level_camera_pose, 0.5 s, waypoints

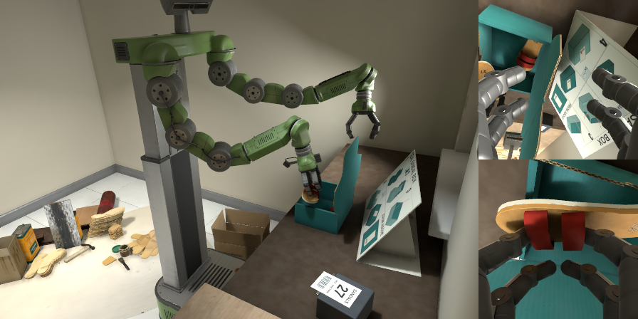R 265 615 1096, 29 95 -10, 27 1 96, 38, tips 19 -31 146, 18 23 146, -18 10 142, -18 -10 143. L 490 470 1264, -8 93 -37, 98 0 -22, 64, tips 18 40 147, 18 -40 147, -18 -40 147, -18 40 147. Base. Camera 768, -2 40 92, 100 5 0
R566654524529595490527501596038t500500500i500500500m500500500r500500500 L622617566492593463598500478064t500500500i500500500m500500500r500500500 B500500500

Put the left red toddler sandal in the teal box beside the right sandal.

R570656533530594482554499584023t500511497i500488497 L622617566492592463598500479065t500501499i500499500m500499500r500501500 B500501500
